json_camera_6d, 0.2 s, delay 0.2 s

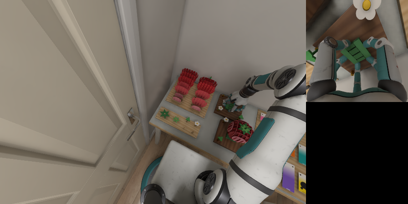R 548 27 910, 0 49 87, 49 -76 43, 59, tips 0 -40 147, 36 -12 146, 20 30 146, -20 31 146, -35 -11 146. Base. Camera 831, 0 -50 -87
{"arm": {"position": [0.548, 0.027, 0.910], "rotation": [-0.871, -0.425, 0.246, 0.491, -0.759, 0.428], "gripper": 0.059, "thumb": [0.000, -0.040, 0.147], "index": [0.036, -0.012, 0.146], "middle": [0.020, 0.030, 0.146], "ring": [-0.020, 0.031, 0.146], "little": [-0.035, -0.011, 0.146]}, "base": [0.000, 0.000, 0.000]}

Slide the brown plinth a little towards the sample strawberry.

{"arm": {"position": [0.541, 0.039, 0.903], "rotation": [-0.871, -0.424, 0.246, 0.491, -0.759, 0.428], "gripper": 0.044, "thumb": [0.000, -0.024, 0.141], "index": [0.017, -0.006, 0.140], "middle": [0.021, 0.011, 0.140], "ring": [-0.021, 0.012, 0.140], "little": [-0.017, -0.005, 0.139]}, "base": [0.000, 0.000, 0.000]}
